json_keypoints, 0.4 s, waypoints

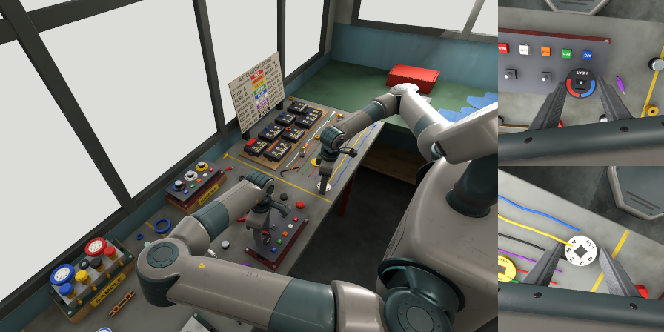R 432 -316 14, 1 -1 -100, -25 97 -1, 68. L 487 68 79, 0 0 -100, -23 97 0, 55. Camera 166 483 907, 47 -56 -69, -81 -59 -7
{"right": {"points": [430.9, -314.8, 133.7, 442.6, -357.9, 14.1, 420.4, -273.2, 13.4]}, "left": {"points": [487.2, 67.8, 198.7, 478.9, 103.9, 78.6, 495.9, 31.3, 78.8]}}

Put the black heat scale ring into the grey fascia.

{"right": {"points": [431.4, -315.5, 132.9, 442.3, -358.0, 12.9, 420.1, -273.3, 12.8]}, "left": {"points": [487.2, 67.8, 184.7, 480.1, 99.0, 64.7, 494.8, 36.2, 64.8]}}
